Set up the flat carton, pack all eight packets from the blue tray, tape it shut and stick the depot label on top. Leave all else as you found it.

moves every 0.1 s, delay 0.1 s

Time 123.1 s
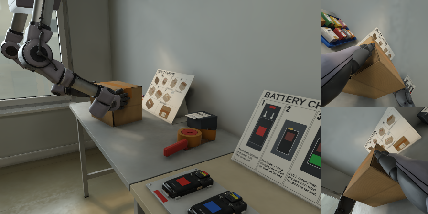C515 R431566545447501585585509552032t556604574i531645594m505658597r480647595l456622585e392509452 L397566585576501435435492424033t556396574i531355594m505342596r480353595l456378585e299506566

R500465506490496512500m500495506r500497504 L505466499489502511500m500505506r500503504
R503459507488496515500i500498503m500496505r500496505 L507459501487502514500r500504505
R507460509488496516500i499496505m500493509 L510460503487502514500i499504505
R510467512488496516500m500492509r501495506 L512465504486501514500m500507508r501505506
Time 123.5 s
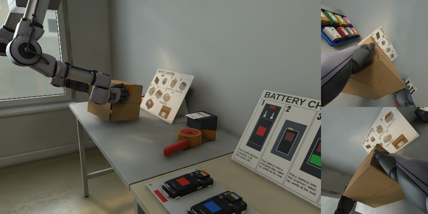C515 R432555547446505584582526551033t556604574i531646594m505658596r480647594l456622585e384506448 L398556585577504436439474425033t556396574i531354593m505342595r480353594l456378585e291501561

R511473513488496515500i499496505m500493508r501495506 L514472505486500514500m500507509
R512477515488495516500i499496505m500492509r501496505 L515477506485500514500i499504505m500507509r501505505
R514482516488495516500i500497504m500493508r500496504 L516482506485500513500i499505506m500508509
R516484518488494516500i500497503 L516484508485499513500m500510511r501505505
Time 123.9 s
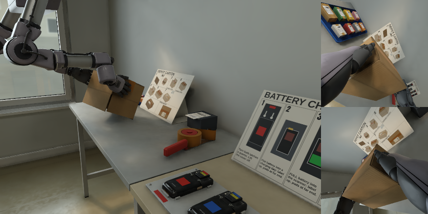C515 R437544550443509582573551545031t556604574i530644596m505656598r480646596l456622585e380507454 L401545588577509437450449431032t556396574i531355595m505343597r480354596l456378585e291500552

R515488519488494516500i500498502 L517487509485499513500m500511512
R515491519488494516500i500497503m500493508r501495505 L518491509484499512500r501505505
R516494521488494516500i500496504m500493509 L519494510484499512500m500510511r500503504
R516497522488493515500m500492509 L518497510483499512500m500510511
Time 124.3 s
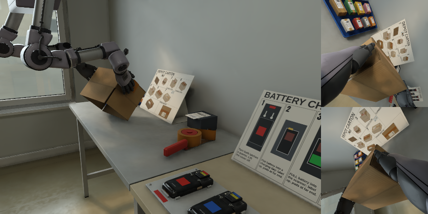C515 R444540556439513578559573534031t556604574i530644596m505656599r480645596l456622585e389512465 L407540593579513439466427441030t556396574i530357598m505345600r480356598l456378585e300505551

R516500523488494516500m500491510r501495506 L519500511483499511500m500510511
R516504523488494516500r501495506 L519504512483500511500
R515508523488495516500m500490510 L519507512482500511500
R514511523488495516500m500490510 L519510512482499511500i500502502m500511511
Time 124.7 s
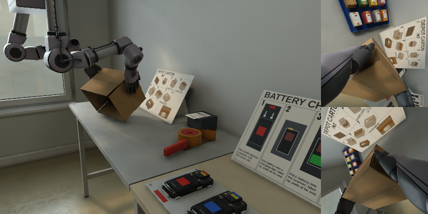C515 R452540563432516572542589520030t556604574i530643597m505655600r480644598l456622585e403515480 L413540599579516440484412456030t556396574i530357598m505345601r480356598l456378585e311511558

R513514523487496516500m500490510r500496504 L518514512482499510500
R513520523487496516500 L519520512482499510500r500503503
R512527523487497517500m500490510 L518526513482499510500i500502501m500511511r500503502
R510533521488498517500r500497503 L518532512482500510500m500511511r500502502
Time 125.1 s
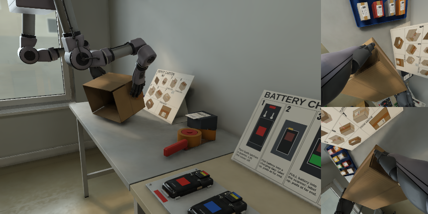C515 R459546571427518566524597501029t556604574i530642598m505654601r480644598l456622585e417513495 L418547605578517439503403476029t556396574i530358598m505346601r480356599l456378585e322514569

R507534519488499515500 L516534511482500509500i500501501
R502522513493500510500m500490511 L512521506487500505500m500512511r500503503
R498508506499500506500i500499502 L505508501494500500500r500502502
R499502493505500501500 L493501500500500495500i500502502m500512512
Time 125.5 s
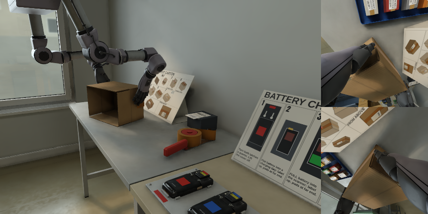C515 R465558577423517561509598483029t556604574i530642598m505654601r480644598l456622585e430507507 L423558611575517436518402495030t556396574i530357597m505346601r480356598l456378585e333514579

R504500484509500498500i500500501 L483499502504499491500m500512512r500502502
R504500479512500495500i500501499r500501500 L479498501508499489500i500499500m500511510r500499499
R501500479514501492500i500502497m500492507r500503497 L480498497510500488500i500498498m500508506r500498498
R497500482514501490500i500501499m500504496r500503497 L484498494512500488500i500498498m500494494
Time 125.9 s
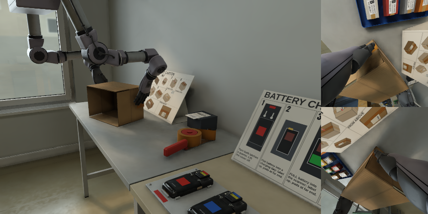C515 R466558572423515562513599492024t556604574i530642599m505645611r480642601l456622585e429509501 L418558611577515438510401488023t556396574i530359599m505357612r480358600l456378585e325514579

R494499484514500490500i500500499m500507493 L486499492513500489500m500489490
R493498486513500490500i500499500 L487500491512500489500i500501500m500488490r500499499
R494499487512500490500i500501498m500506493 L489499491512500490500i500501500m500495495
R495500492508500494500 L492500494507499494500i500497496m500498498
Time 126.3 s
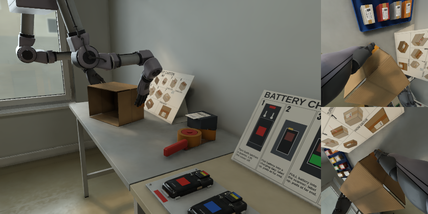C515 R464557566426514565527596511026t556604574i530641599m505650606r480645598l456622585e422513488 L412558608579514440495404471027t556396574i530360601m505349604r480356598l456378585e313512572

L498499497503499497500
Rm500501499
hold
hold
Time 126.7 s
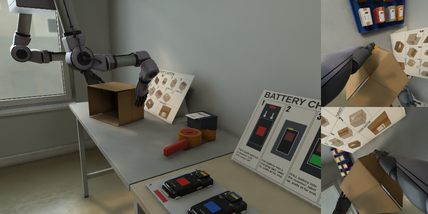C515 R463557564426513566533593518029t556604574i530643597m505653602r480645598l456622585e420514484 L410557607580513441489407465028t556396574i530360601m505347602r480355598l456378585e310511569

hold
hold
R500501500 Li500501500
Li500497496
hold
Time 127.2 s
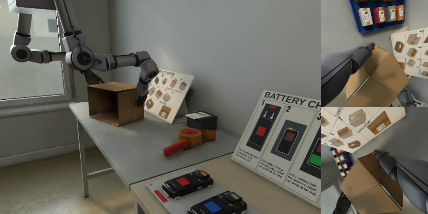C515 R463558564426513566532593518029t556604574i530643597m505654602r480645598l456622585e420514484 L410557607580513441489407465027t556396574i530361602m505347602r480355598l456378585e310511569

hold
R494503494508500493500 L495504494508500493500
R489507487516500487500 L489508488516500487500
R485511481520501484500 L484511482520500484500
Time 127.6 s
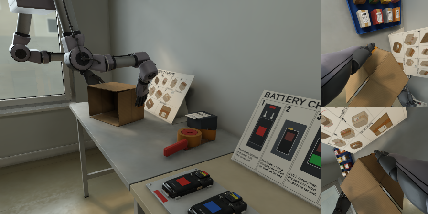C515 R462558563427513567538589525029t556604574i530643597m505654602r480645598l456622585e419514482 L409558606581512442484411458028t556396574i530360601m505347602r480355598l456378585e309510568

R488511483520501483500 L487511484520500483500i500501500
R490512487521500483500 L489512486520500482500i500497496
R489515488521500483500 L489515487520500483500
R489517488520501484500 L490517488519500484500
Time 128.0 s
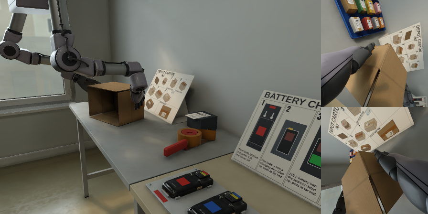C515 R457563556429509570556567548029t556604574i530643597m505654602r480645598l456622585e411514469 L404563599583509445464433435027t556396574i530361602m505347602r480355598l456378585e301507559

R490519489519501484500 L492519489519500484500
R492520491518500485500 L493520491518500485500i500501500
R493521493518500486500 L494521492518500486500i500497496
R494521494517500486500 L494520493517500486500
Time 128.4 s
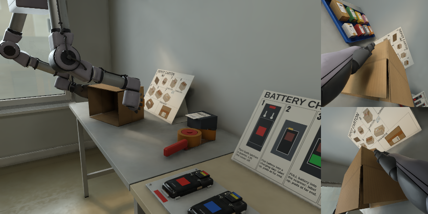C515 R453571552431505572568538562029t556604574i530643597m505654602r480645598l456622585e412513465 L401571595585505447453461421027t556396574i530361602m505347602r480355598l456378585e299506563

R494521493517500485500 L495521493518500485500
R495518494515500487500 L496517495516500486500
R497510497509501492500 L498510497510500491500
R499504499 Li500501500
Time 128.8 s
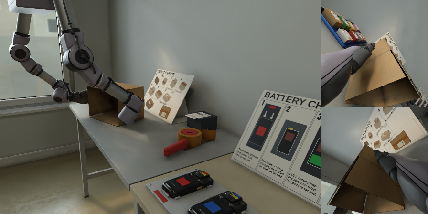C515 R451578550432501573573510567029t556604574i530643597m505653602r480645598l456622585e423513472 L399578592586501448449490415028t556396574i530359600m505347602r480355598l456378585e308510569

Li500497496
R499501499500499500500
hold
hold
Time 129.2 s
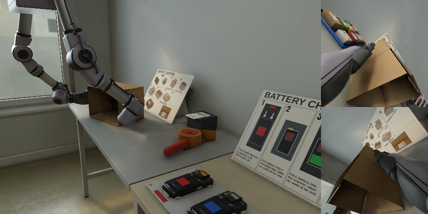C515 R450579550432501573573508568029t556604574i530643597m505653602r480645598l456622585e425513474 L399579592585501448448492415028t556396574i530360601m505347602r480355598l456378585e310511571

R494500506 L506500496i500501500
R489500512 L513500492i500497497
R485500517 L517500489i500501500
R486500515 L515500490i501496495
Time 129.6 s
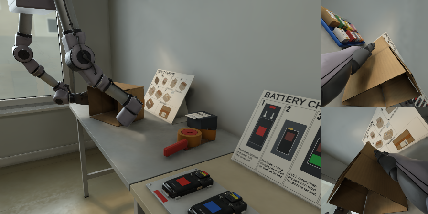C515 R447579553432501573573508568029t556604574i530643597m505654602r480645598l456622585e423513475 L402578590585501448448492415028t556396574i530360601m505347602r480355598l456378585e312511569

R491500510 L509500494
R493498506499499501500r500499501 L505498496499500501500i500498497m500501502
R496489504496497505500 L504489497495501504500
R497477504492496509500m500495506 L504477497491502507500i500500499m500504505
